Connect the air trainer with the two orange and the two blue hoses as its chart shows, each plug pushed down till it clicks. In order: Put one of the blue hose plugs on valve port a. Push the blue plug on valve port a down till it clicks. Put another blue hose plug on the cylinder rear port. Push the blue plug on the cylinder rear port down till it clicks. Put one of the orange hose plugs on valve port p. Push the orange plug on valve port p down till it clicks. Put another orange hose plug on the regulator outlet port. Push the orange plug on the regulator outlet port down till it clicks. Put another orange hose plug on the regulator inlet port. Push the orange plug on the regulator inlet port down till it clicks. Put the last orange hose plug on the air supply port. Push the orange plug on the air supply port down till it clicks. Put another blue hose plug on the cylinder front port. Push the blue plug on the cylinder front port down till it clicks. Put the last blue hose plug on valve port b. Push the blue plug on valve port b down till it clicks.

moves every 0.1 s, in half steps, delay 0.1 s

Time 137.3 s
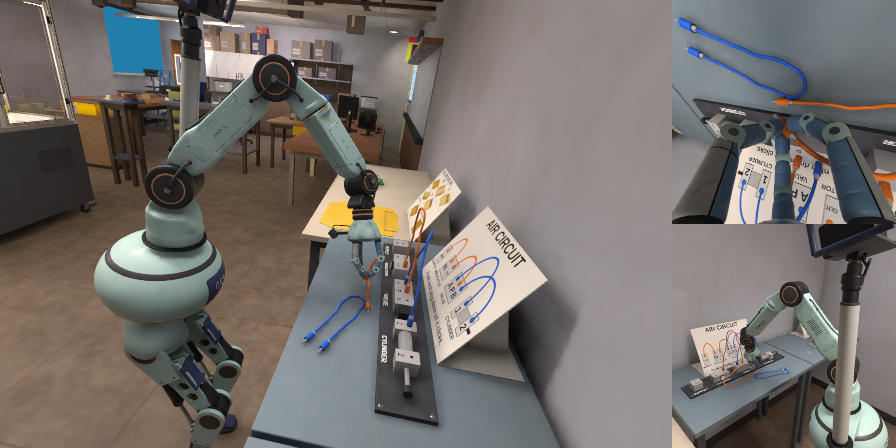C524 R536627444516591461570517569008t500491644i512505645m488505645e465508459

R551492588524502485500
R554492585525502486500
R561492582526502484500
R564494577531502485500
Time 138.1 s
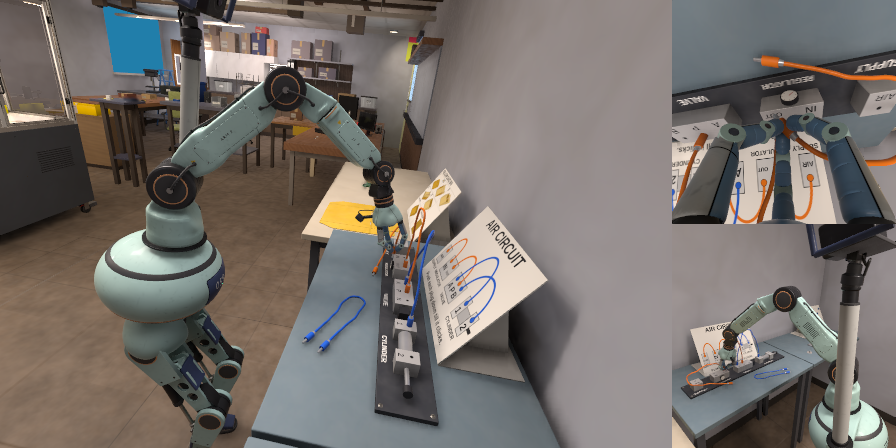C524 R559624477533594497572477566008t500491644i512505646m488505645e470513464

R536502521537494486500
R528502510537494486500
R523502503537492486500i488499494
R519502499535492485500
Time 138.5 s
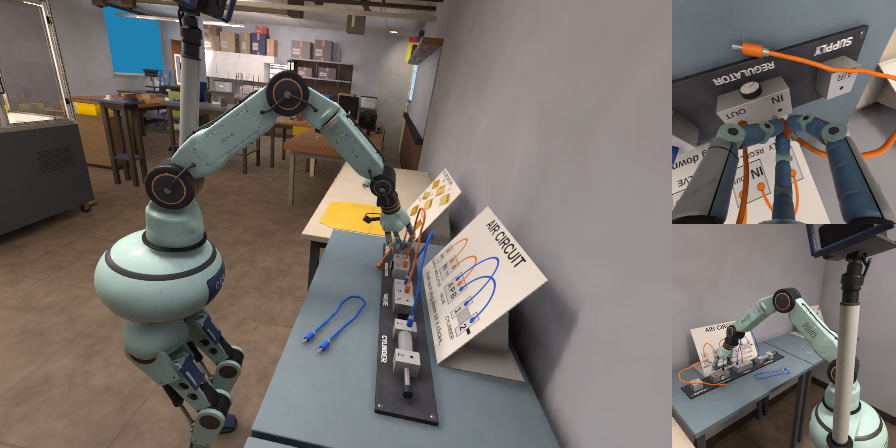C524 R568624483542587526565451557008t500491644i512505646m488505645e473516458

R514504494533492484500
R508506493522494489500
R505510496t500501500
hold
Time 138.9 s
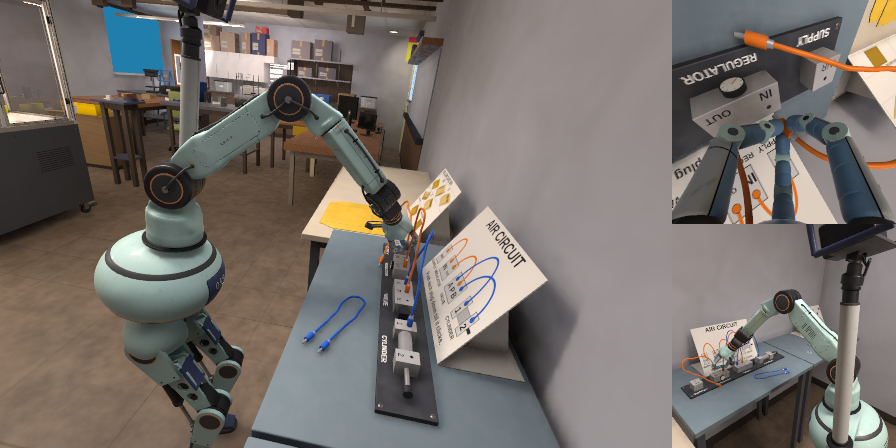C524 R570625482547578541559437551008t500491644i512504645m488505645e475518454

hold
hold
hold
hold
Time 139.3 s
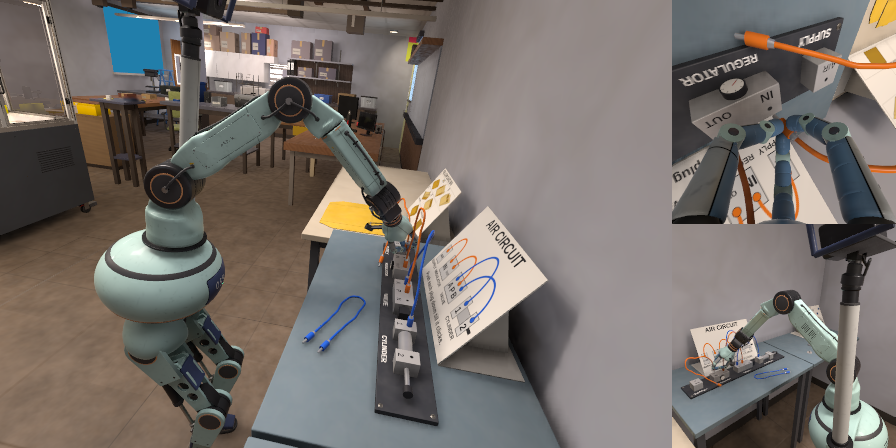C524 R570626482547578541559437551008t500491644i512504645m488505645e475519454

hold
hold
hold
Ri487500495
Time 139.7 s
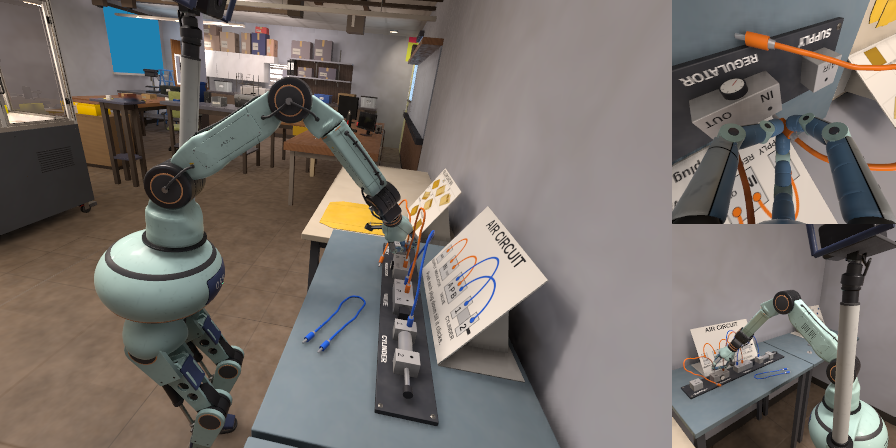C524 R570626482547578541559437551008t500491644i512504645m488505645e475519454

hold
hold
Ri487499494
hold
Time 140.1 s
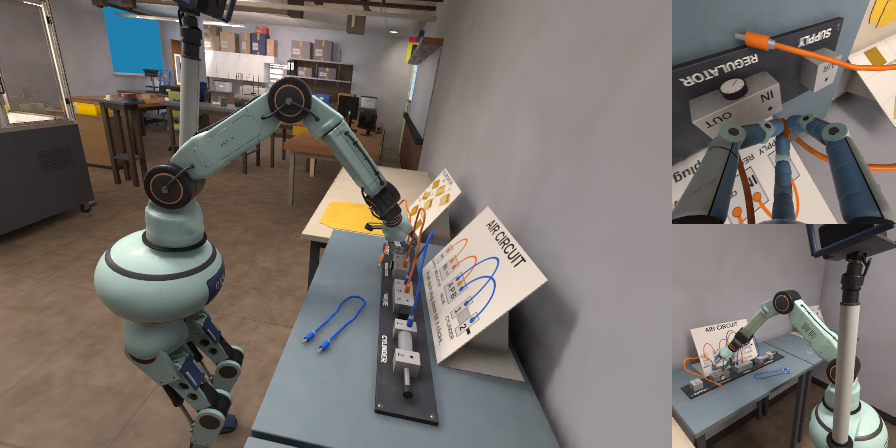C524 R570626482547578541559437551008t500491644i512505646m488505645e475519454

hold
hold
hold
hold
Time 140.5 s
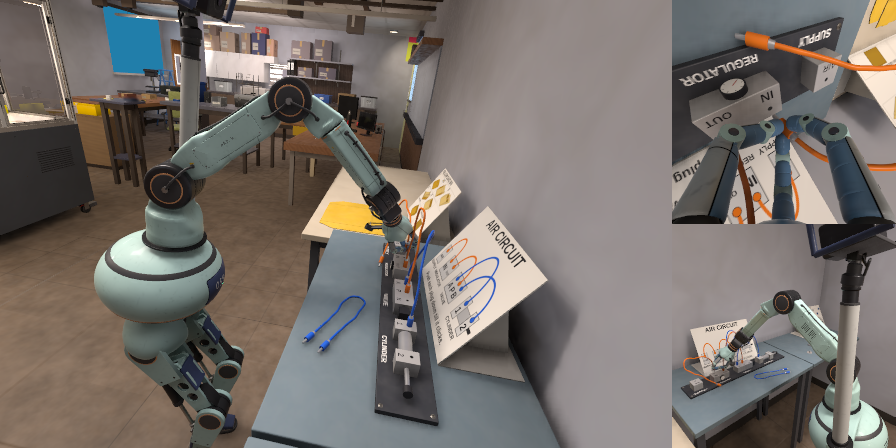C524 R570626482547578541559437551008t500491644i512505645m488505645e475519454

hold
R498504499505500498500
R499506497511500497500
R500508496514500496500t500499500
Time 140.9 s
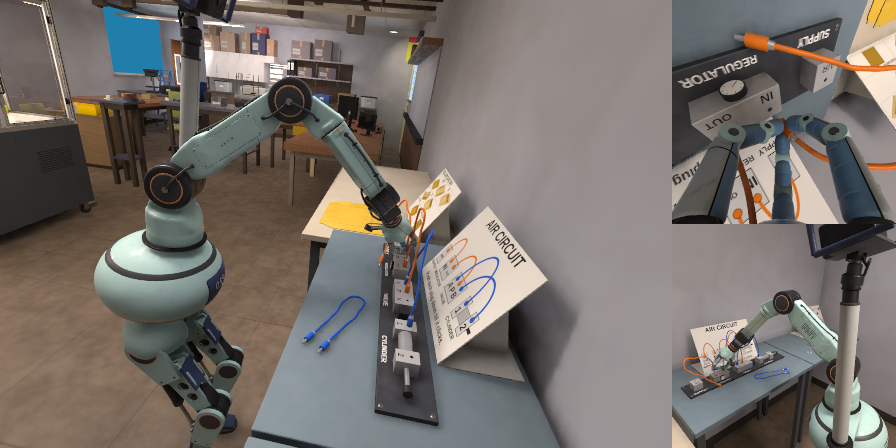C524 R569626482548577543559436549008t500491644i512505645m488505645e476519453

R500506496514500496500
R499510497508500498500
R500512500t500504498i490496495m511496495
R500512500t500504499
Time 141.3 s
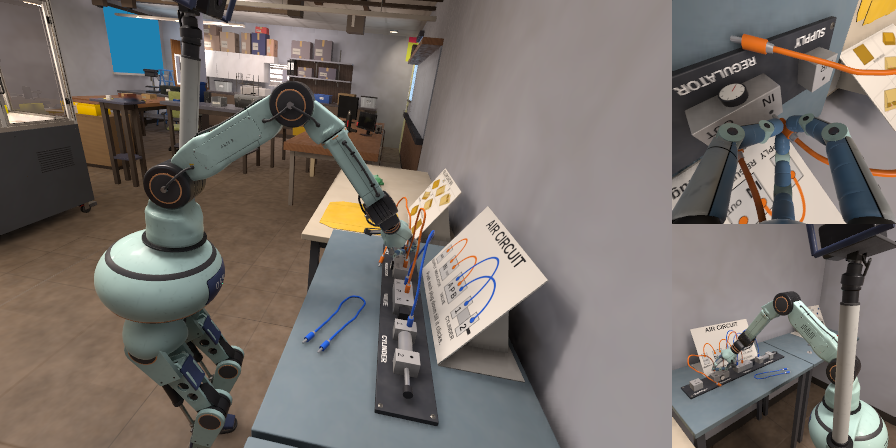C524 R570628482549572549557431544008t500491644i512504645m487505645e477521451

R500510500
R500510500
R500508500
Rt500503499i489497495
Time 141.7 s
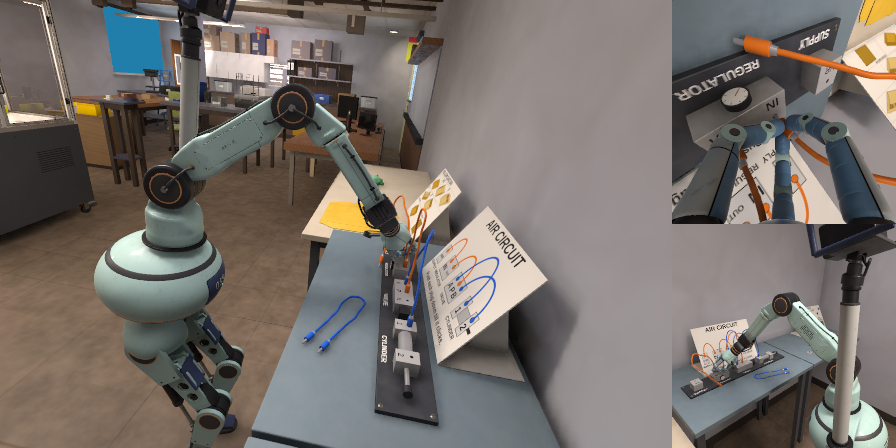C524 R569630482549572549557431544007t500492644i512504645m488505645e478522451

hold
hold
hold
hold
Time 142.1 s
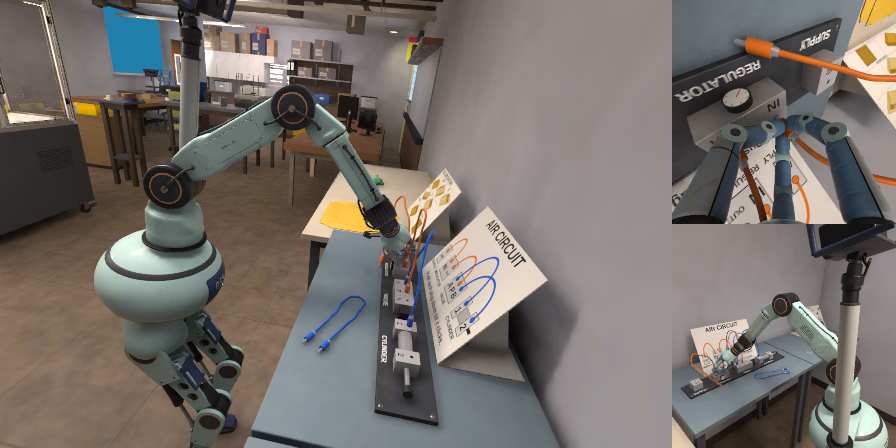C524 R569630482549572549557431544007t500492644i512504645m488505646e478522451

hold
hold
hold
R502510501
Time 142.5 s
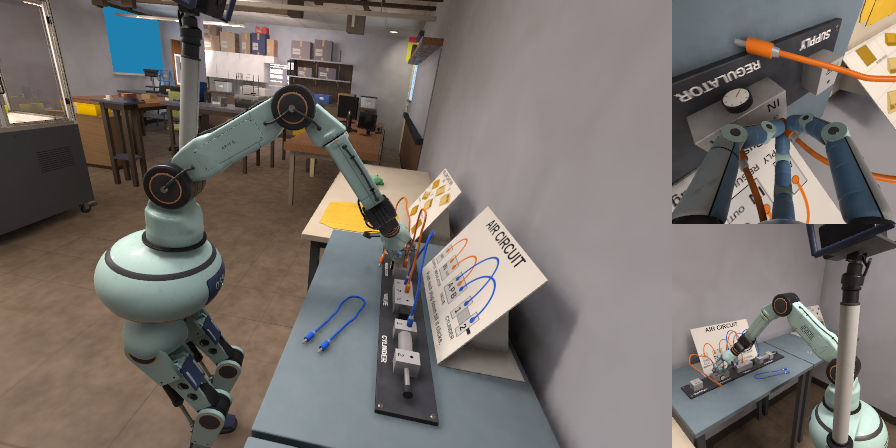C524 R569630482549572549557431544007t500492644i512504645m488505646e478522451

R502514501
Rm511495495
hold
R500506500
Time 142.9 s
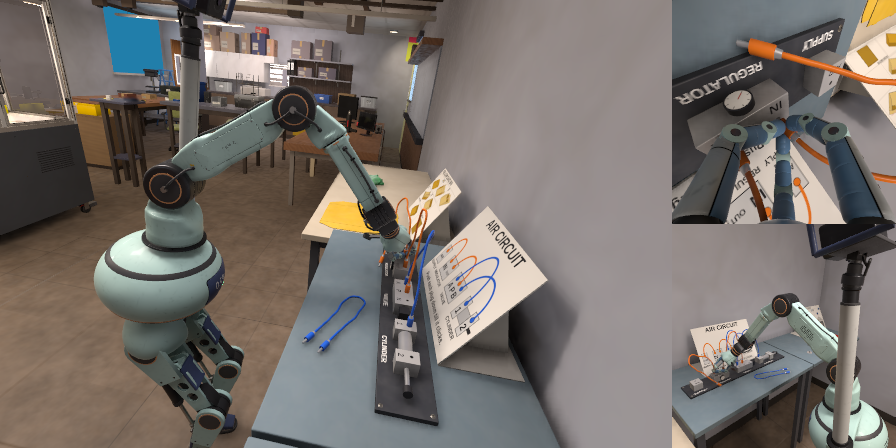C524 R570631482549572549557431544006t500493644i512504645m488505646e479523451

hold
Ri489496495
hold
Rt500502499
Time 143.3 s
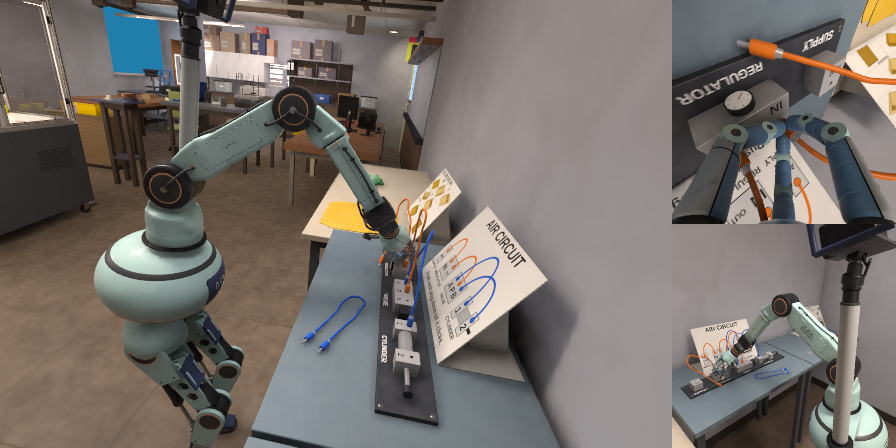C524 R569631482549572549557431544005t500493644i512504645m488505646e479523451

R502504501t500501499i490497495
R502500501t500497501i494500498m506498497
R502496501497502501500t500491502i501504500m499502499
R503490504490504506500t500490503i504506501m496504501
R503486504484506509500t500492502i503506501
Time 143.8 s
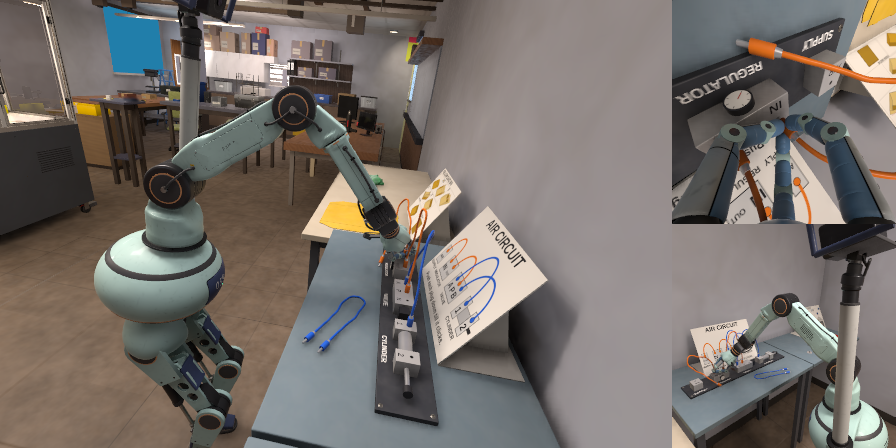C524 R570631482549573547558432545011t500488645i513504646m487506646e478522452

R503482504481506510500i503505501m497503501
R503484504484506509500m499501500
Ri500500501
Ri499499500
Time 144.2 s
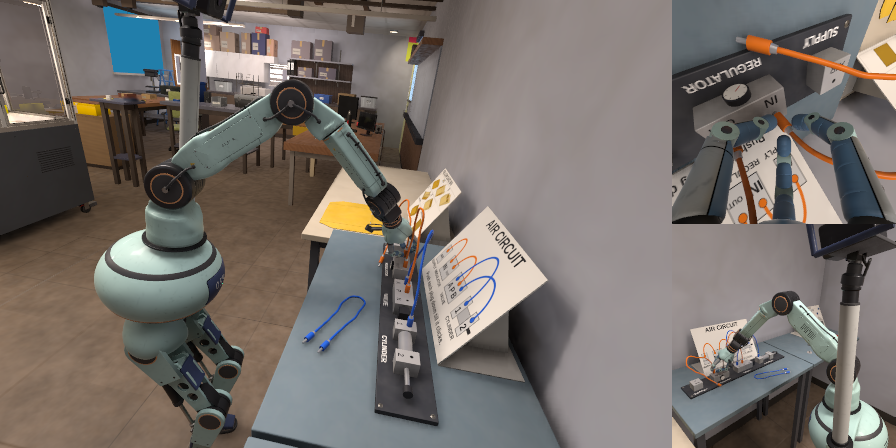C524 R570628483546581536564442550021t500482646i516510647m484509647e476520456

hold
Rt500505500i495497499m504498500
Ri495497500
Rt500505500m504498500
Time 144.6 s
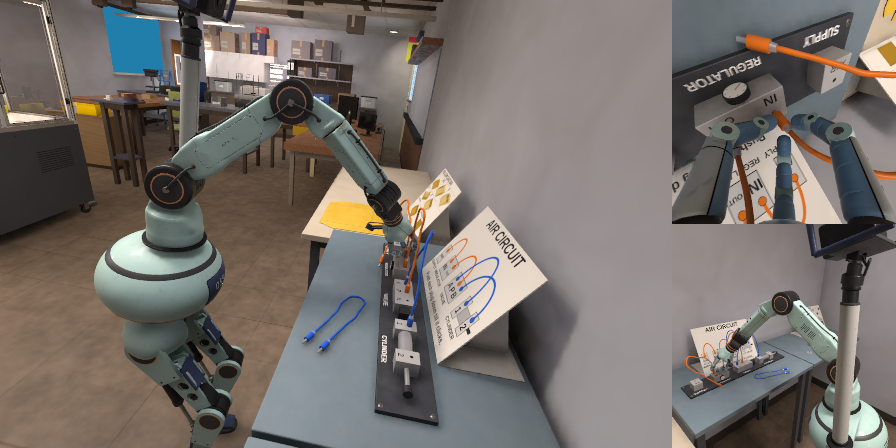C524 R570628482546582536564442550018t500483646i515509647m485509646e476520456

Rt500501499i498499499m502499499
Rt500506497i491495494m508495495
Rt500511494i484491490m515491491
Ri486492492m513493493
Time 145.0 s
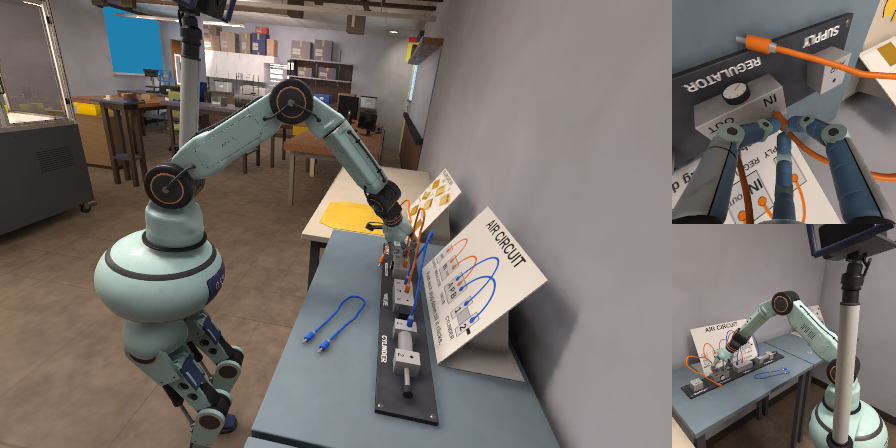C524 R570628483546582536564442550007t500489645i511506645m489506645e476520456

Rt500511494i484491490m515492491
R501502498
R501508498
R500514500
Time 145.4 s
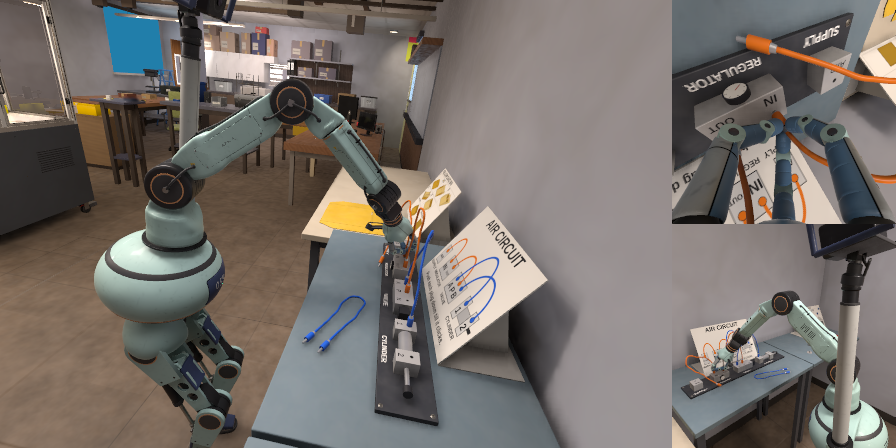C524 R570628482546581536564442550005t500491644i510505645m490505645e476520455

R498518499t500512494i482490488m517491489
R498522499t500513493i480489486m520490487
R500526500t500514492i478487484m522488485
R502526501t500511494i481489487m518490488
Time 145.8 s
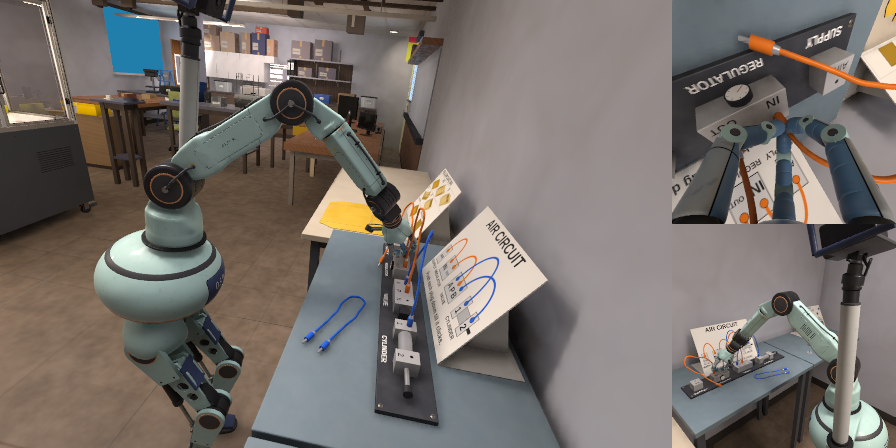C524 R570630482546581536564442550004t500493644i510506645m491505645e477521455

R502522501t500509495i483490489m516490490
Rt500504498i488492493m511493494
R502518501t500499500i493495497m506496497
Rt500498501i494495498m504496498
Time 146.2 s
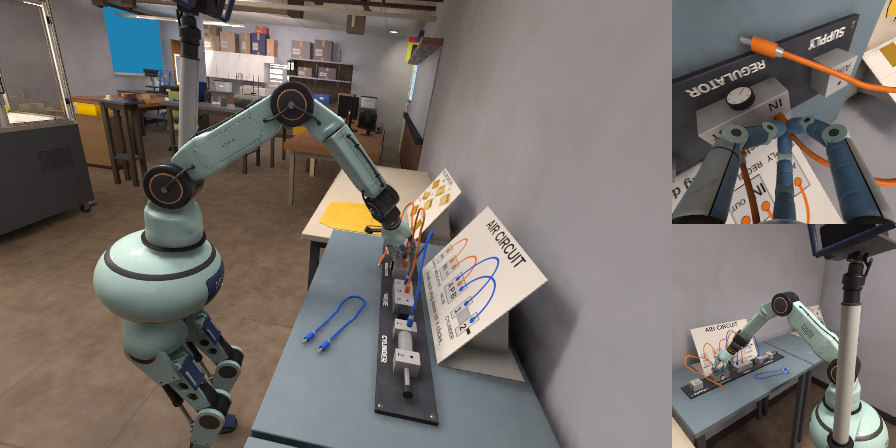C524 R570630482546581536564441550005t500494643i510507645m491507645e477521455

hold
hold
hold
hold
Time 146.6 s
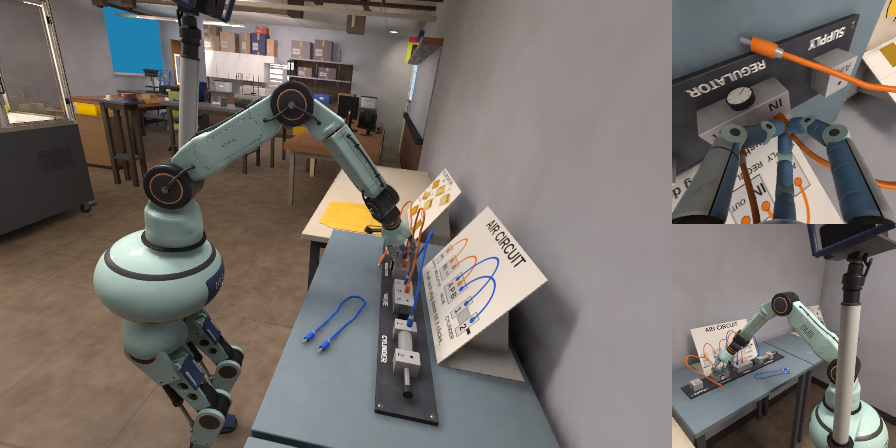C524 R570630482546581536564441550006t500492644i511508646m490507645e477521455

hold
R504516502
R504514502
R502512501i494495497
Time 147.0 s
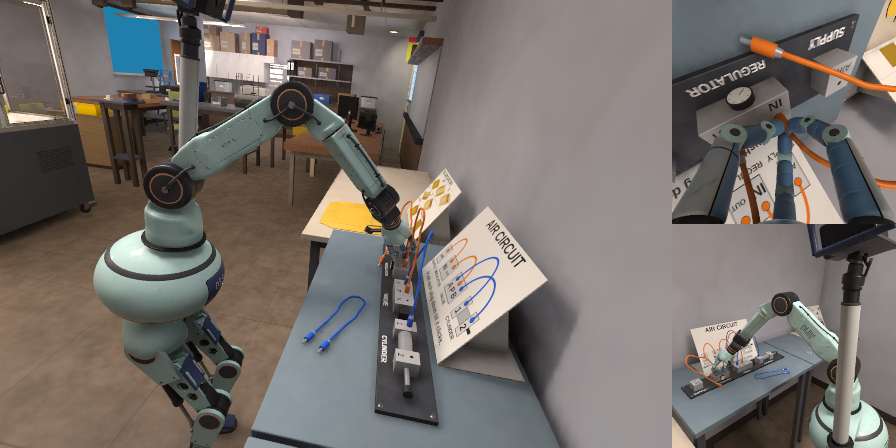C524 R570630482546581536564441550006t500492644i511508646m490507645e477521455

R502510501t500497501i498497498m501498499
Rt500490502i504501500m495502501
R502510501t500486502i509504501m491504501
R502506501i509504502m490505502
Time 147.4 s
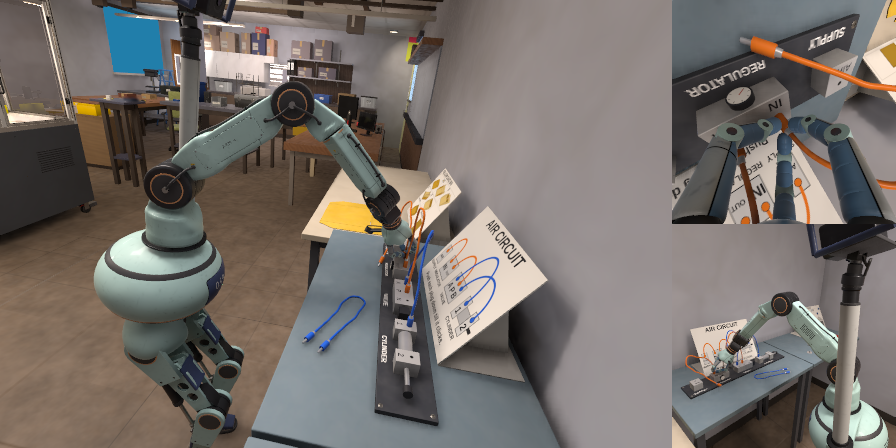C524 R570631482546581536564442550018t500483646i514509646m486508646e477521455

R500500500i507503501
R498496499t500496501i503501500m497502501
R496494495t500497501i501500500
R492490494497500501500
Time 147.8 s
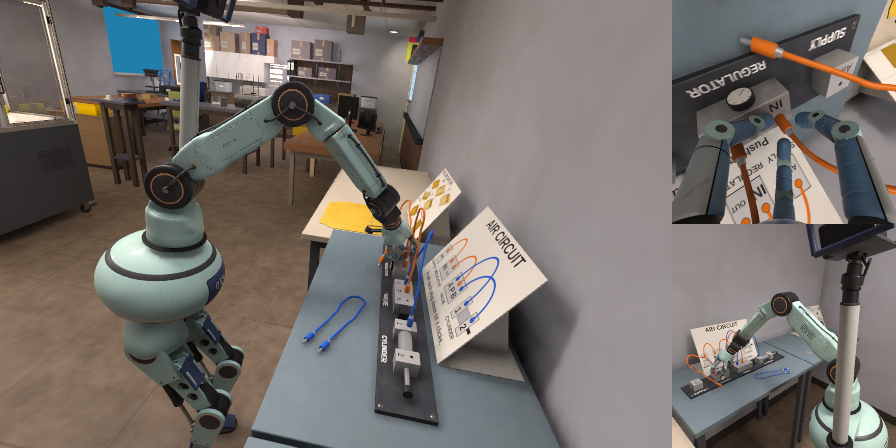C524 R569630482546582536564442550031t500477647i521511647m480512647e477520455

R481484490490504506500t500500501
R471480487481506510500t500501500i499500500
R458476489475508514500
R450476496472508515500
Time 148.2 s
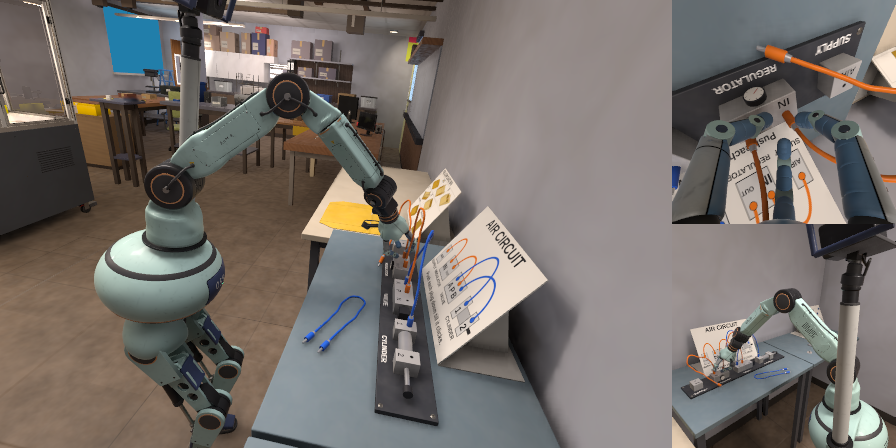C524 R563626479541588524570453554030t500477647i520511647m480512647e472514457

R446486512471508516500
R450498530469510515500
R454512548469510515500
R461520561469510515500
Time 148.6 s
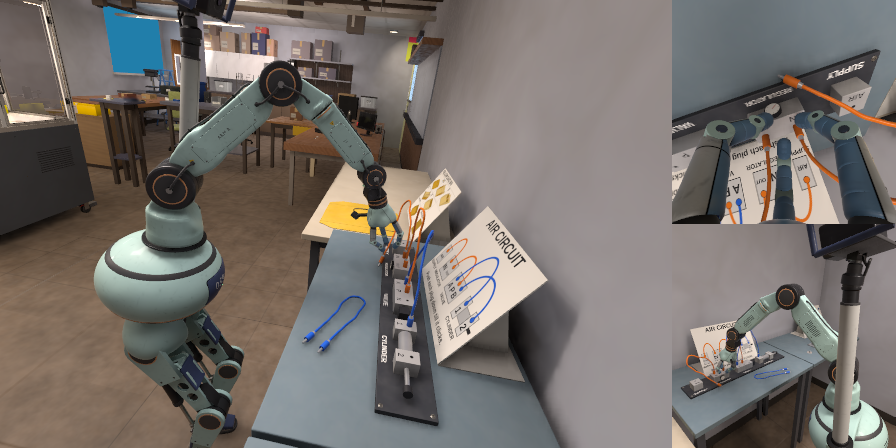C524 R553625483534594505576470557030t500477647i520511647m480512647e467511463

R469530563469510515500
R477536556472508515500
R486538544475508514500
R490536531473508513500
